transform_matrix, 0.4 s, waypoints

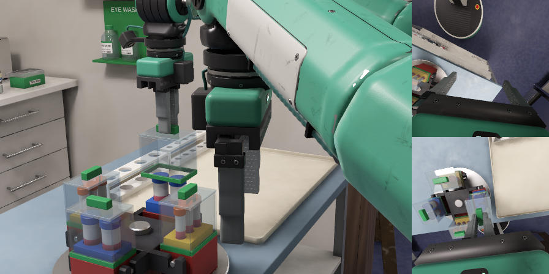R 566 -81 1096, 0 0 -100, -29 -96 0, 13. L 379 328 1133, 0 0 -100, 0 100 0, 110. Base. Camera 306 843 1354, 20 -94 -28, -98 -20 -2
right matrix: 0.956 -0.292 0.001 0.566 -0.292 -0.956 0.002 -0.081 0.000 -0.002 -1.000 1.096; gripper: 0.013
left matrix: -1.000 0.000 -0.002 0.379 0.000 1.000 0.000 0.328 0.002 0.000 -1.000 1.133; gripper: 0.110
base: 0.000 0.000 0.000

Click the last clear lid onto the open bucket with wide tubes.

right matrix: 0.956 -0.292 0.000 0.566 -0.292 -0.956 0.002 -0.081 0.000 -0.002 -1.000 1.086; gripper: 0.000
left matrix: -1.000 0.000 -0.002 0.379 0.000 1.000 0.001 0.328 0.002 0.001 -1.000 1.133
